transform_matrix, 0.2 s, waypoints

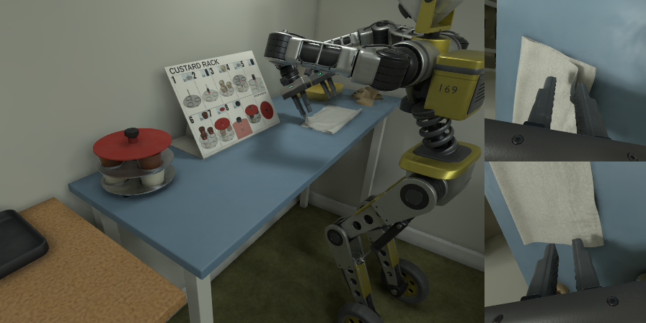R 449 -161 59, -54 -10 -83, 82 15 -55, 18. L 388 101 59, -53 -10 -84, 83 16 -54, 22. Base. Camera -344 1077 463, 66 -59 -46, -66 -75 0
right matrix: -0.183 0.821 -0.541 0.449 0.983 0.154 -0.099 -0.161 0.003 -0.550 -0.835 0.059; gripper: 0.018
left matrix: -0.183 0.825 -0.534 0.388 0.983 0.156 -0.096 0.101 0.004 -0.543 -0.840 0.059; gripper: 0.022
base: 0.000 0.000 0.000

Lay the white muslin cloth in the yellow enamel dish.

right matrix: -0.184 0.820 -0.542 0.454 0.983 0.154 -0.101 -0.159 0.001 -0.551 -0.835 0.067
left matrix: -0.182 0.826 -0.534 0.391 0.983 0.155 -0.095 0.102 0.004 -0.543 -0.840 0.067
